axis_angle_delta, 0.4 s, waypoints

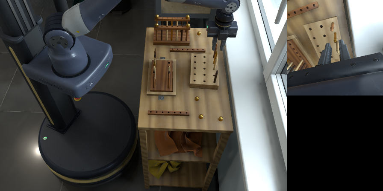R 581 336 130, 0 -1 -100, 91 41 0, 22. Base. Camera 749 -577 992, -31 51 -80, 88 47 -4

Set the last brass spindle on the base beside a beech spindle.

position: 0.0 -0.1 -5.9; rotation: 0.78 -0.63 -0.02 0.2
base: 0.0 0.0 0.0
